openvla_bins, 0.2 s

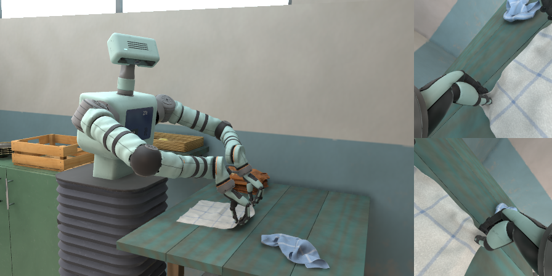R 109 285 1320, -8 98 18, 93 14 -35, 0, tips 13 33 103, 18 46 104, 4 47 104. L 183 253 1512, -8 98 18, -92 -15 36, 0, tips 13 -34 106, 18 -43 106, 3 -40 106. Base. Camera 1324, 3 -99 -16

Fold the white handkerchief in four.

127 118 126 125 129 122 0 128 128 128 128 128 128 128 128 128 129 119 126 126 129 120 0 128 128 128 128 128 128 128 128 128 128 128 128
